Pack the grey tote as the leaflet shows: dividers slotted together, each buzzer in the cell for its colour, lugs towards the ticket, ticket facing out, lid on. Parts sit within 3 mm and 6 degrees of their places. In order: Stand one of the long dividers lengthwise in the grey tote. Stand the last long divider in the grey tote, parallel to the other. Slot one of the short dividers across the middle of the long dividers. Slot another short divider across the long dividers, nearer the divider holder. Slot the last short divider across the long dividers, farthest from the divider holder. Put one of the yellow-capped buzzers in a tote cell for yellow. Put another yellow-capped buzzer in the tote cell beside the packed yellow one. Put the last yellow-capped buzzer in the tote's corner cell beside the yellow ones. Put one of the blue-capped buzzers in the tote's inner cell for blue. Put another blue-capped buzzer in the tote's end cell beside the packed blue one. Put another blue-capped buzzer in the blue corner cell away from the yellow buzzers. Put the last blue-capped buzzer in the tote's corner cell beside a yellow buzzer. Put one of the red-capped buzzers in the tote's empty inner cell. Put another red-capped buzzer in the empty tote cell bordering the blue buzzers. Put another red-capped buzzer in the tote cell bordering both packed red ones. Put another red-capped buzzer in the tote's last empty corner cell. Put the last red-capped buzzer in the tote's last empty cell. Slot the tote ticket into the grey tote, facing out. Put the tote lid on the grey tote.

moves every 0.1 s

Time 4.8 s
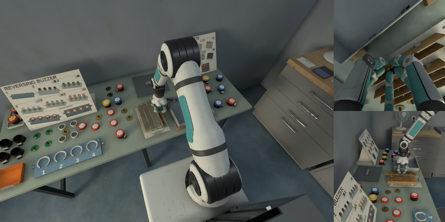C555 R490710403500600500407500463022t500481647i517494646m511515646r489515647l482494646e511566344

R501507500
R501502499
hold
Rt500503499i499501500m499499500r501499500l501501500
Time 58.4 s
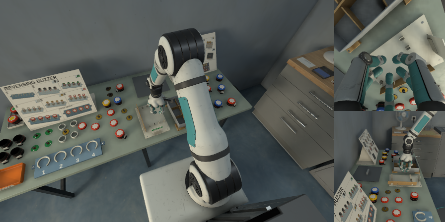C555 R482699395500600502407501464032t500476647i523492647m514519647r486519646l477492647e510556336

R449499490498499500500
R449500490
R453502490499500501500
R467509493
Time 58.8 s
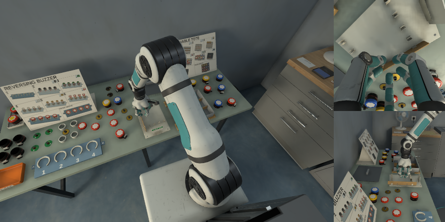C555 R461700391500600500407501463032t500476647i523492647m514519647r486519646l477492647e499560334

R483516496
R495512498
R500503499
hold
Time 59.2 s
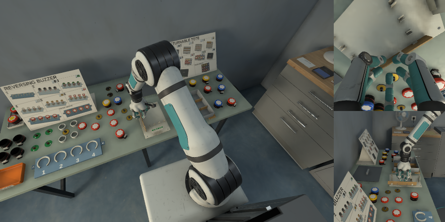C555 R458705390500600500407500463032t500476647i523492647m514519647r486519646l477492647e495564335

R501498500500500500500
R501499500
R501501500
R501506500
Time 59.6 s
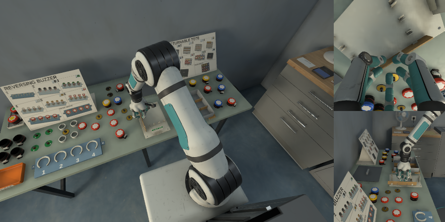C555 R458705390500600500407500463032t500476647i523492647m514519647r486519646l477492647e495564335

R501512501
R501514500
R501513499
R501507499
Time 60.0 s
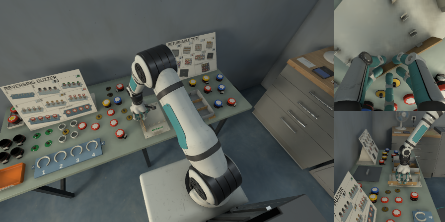C555 R458711390500600500407500463032t500476647i523492647m514519647r486519646l477492647e494568337

hold
hold
Rt500502500i498501500m499498500r500499500l502501500
Rt500505500i495502500m497495500r503497500l505502500
Rt500508500i492503500m495493500r505494501l509503500
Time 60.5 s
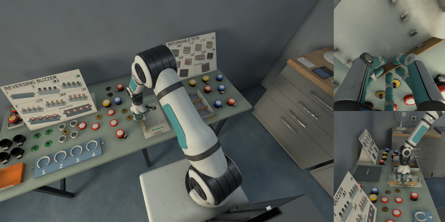C555 R458711390500600500407500463026t500479647i520493647m512517647r487517646l480494647e493569338

Rt500510500i493502500m496495500r506492500l506502500
Rt500505500i494502500m496495500r503496500l506502500
Rt500504500i495502500m497496500r503496500l505501500
Rt500502498i495502497m497495497r503496497l506502497
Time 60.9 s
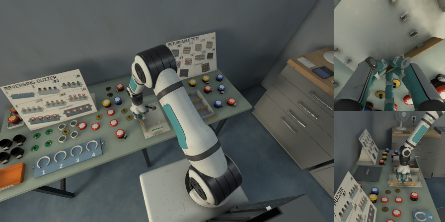C555 R458711390500600500407500463013t500487647i514495648m509512648r492512647l487495648e493569338

hold
Rt500501500i498501499m499498499r501498499l501501499
Rm499498500r501498500
Ri498502500l501502500
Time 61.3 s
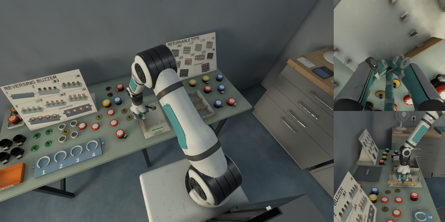C555 R458711390500600500407500463011t500488646i513495647m508512647r492512647l487495647e493569338

Rm498497499r501497500
hold
R501497500i497503499r502496499
R501486500m498496498l502503499
R502474500r502496498l503503499
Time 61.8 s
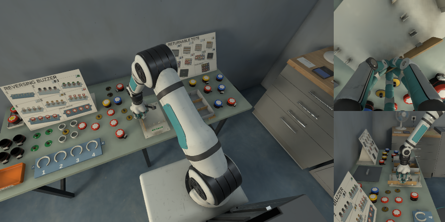C555 R458709390500600500407500463011t500488647i512495647m508511647r492511648l487495647e494567337

R506464500
R513462502m498495498r502495497l503503498
R529474507i497504498
R544489511l503504498
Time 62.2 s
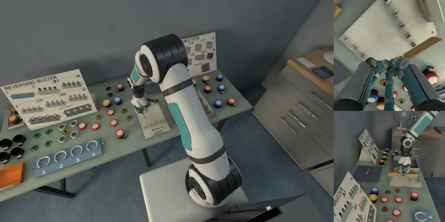C555 R464695392500600501407500463010t500488647i512495648m508511648r492511648l488495647e501558333

R551497513500500500500i496504498m498495497r502495497l503504498
R552499513501500500500r503495497
R553499513m497495497l504504497
R553499512501500500500i496504497m497494497
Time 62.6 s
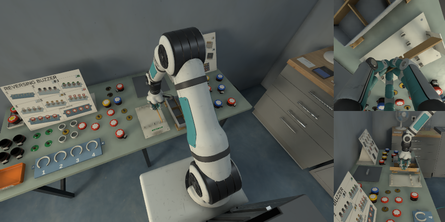C555 R487695398499600501407500463010t500488647i512495648m508511647r492511647l488495647e512555335

R552499512r503494497l504505497
R552499512501500500500i496505497r503494496
R552499513i496505497m497494496
R553499513501500500500
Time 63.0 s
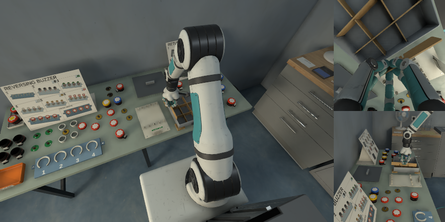C555 R510695404499600502407500463010t500488647i512495647m507511647r492511647l488495647e523554338

R552499513
R552499513501500500500i496505497l504505497
R552499512m497493496r503493496
R552499512501500500500
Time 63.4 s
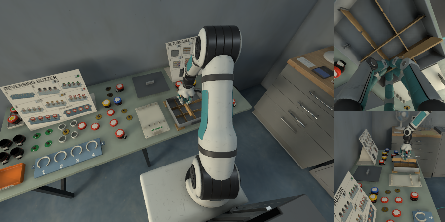C555 R533695410498600503407499463009t500488647i512495647m507511647r492511647l488496647e534556340

R551499512502500500500i496506496l504506497
R548500512r504493496
R536504508
R523507505i495506497l505506497
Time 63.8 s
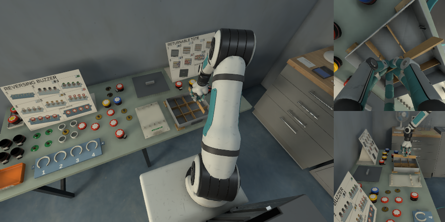C555 R552696415497600504407499463009t500488646i512496646m507510647r493511647l488496647e544559342

R511504502
Rr504492496
R500499499m497492496
R500499499i495507497
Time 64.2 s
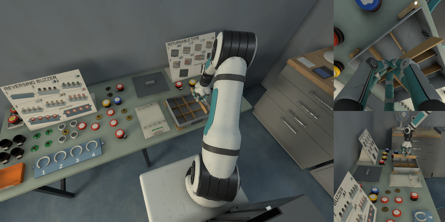C555 R555697416498600505407500463009t500488646i512496647m507510647r493510647l488496647e546560343

hold
Rm496492496l505507496
R499499499
hold
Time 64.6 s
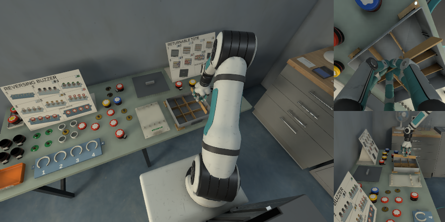C555 R555697416498600505407500463009t500488646i512496647m508510647r493510647l488496647e545560343

Ri494507496
Rr504491495
Rm496491495
hold
R500500498
R499503498
R499506498500500499500i494508496
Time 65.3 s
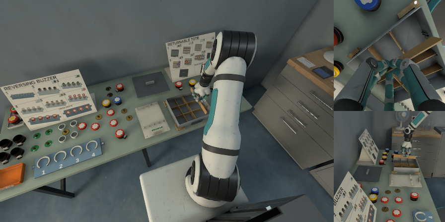C555 R555698416498600505407500463009t500488646i512496647m507510647r493510647l488496647e545561344

R500507498m496491494l505508496
R500505497r504491494
R501504497499500500500i494508495
R501504498498500499500r504490494
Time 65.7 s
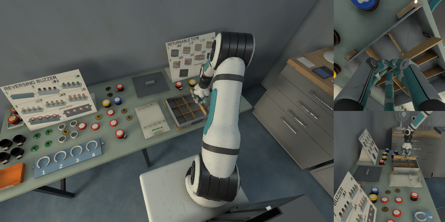C555 R555700415499600504407500463009t500488646i511496647m507510647r493510647l488496647e545562345

R500505500497500499500
R499505500497500499500m496490495l506508496
R499506500498500499500r505490495
R500507500
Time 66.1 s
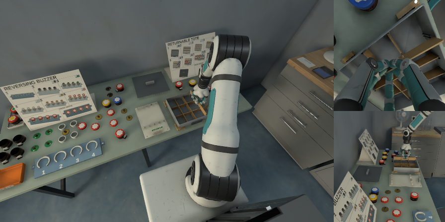C555 R555703415500600500407500463009t500488646i511496646m507510647r492510647l488496647e545565347

R500508499r506490494l506508495
R500507499500500500500
hold
hold
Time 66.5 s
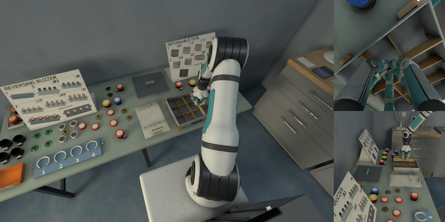C555 R555706415501600499407500463009t500488646i511496646m507510647r493510647l488496647e545567348

Rm496490494
hold
R500502499m496489494r506489493
R500508499i495509496l506508495
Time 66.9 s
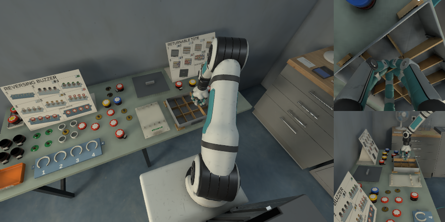C555 R555707415501600500407500463009t500488646i511496647m507510647r493510647l488496646e545567349

R500512499
R500513499500500501500
R501509500t500496500i498508496m498493494r503493494l503507496
R502502500t500493500i503506496m501496494r500496494l498506496
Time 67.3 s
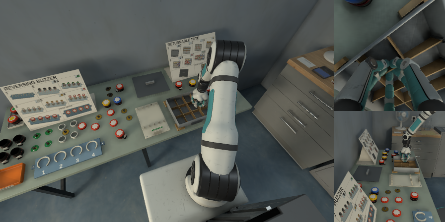C555 R555712415500600499407499463011t500486646i512496646m508511646r493511646l488496646e546571351

Rt500490500i508505496m504501495r497500494l493504497
Rt500492500i510503498m505502496r496502496l490503498
Ri511502500m506503498r495503498l489502500
Ri509501501m505502500r495503500l491501501
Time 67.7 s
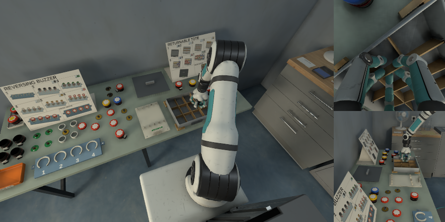C555 R555712415500600500407500463025t500477646i521497643m513514642r489514642l479497643e546571351

Ri506500501m504503501r496503501l493500502
Ri505500502m502503502r497503502l495500502
Ri505500503m500503504r499503504l496500503
R500494499i505499504l497499503
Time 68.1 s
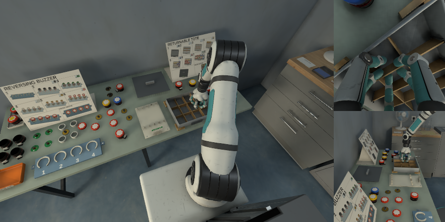C555 R555711415500600500407500463031t500477646i523497644m515518645r485518645l476497645e546571351

R500486499i505498504m498501502
R500476499i502497503l500497502
R500468499i497497500l503497500
R500469499i496498499
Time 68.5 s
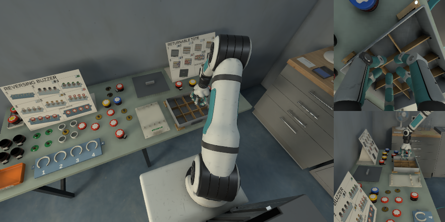C555 R555701415500600500407500463031t500477646i525493647m514519646r486519646l475494647e545565347

R500476499i496499499l503499499
R500485500
hold
R500498499
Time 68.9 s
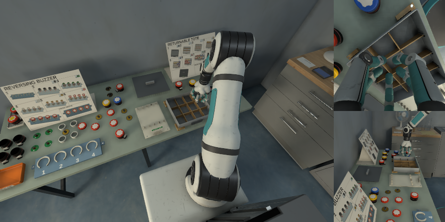C555 R555695415500600500407500463031t500477646i522493647m514519646r486519646l477493646e545561344

hold
hold
Rt500497502i505498502m502503502r499503502l496498502
Rt500481506i523492506m511516506r489516506l480493506
Rt500460506i557481502m525535506r476534506l443481502
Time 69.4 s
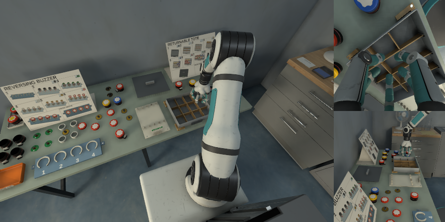C555 R555695415500600500407500463054t500464651i536488651m520528651r479528651l465489651e545561344

Rt500447500i574476488m531542501r469542500l425476488
Rt500455494i565479477m528538494r472539494l433478477
Rt500473494i538488478
Rt500488496
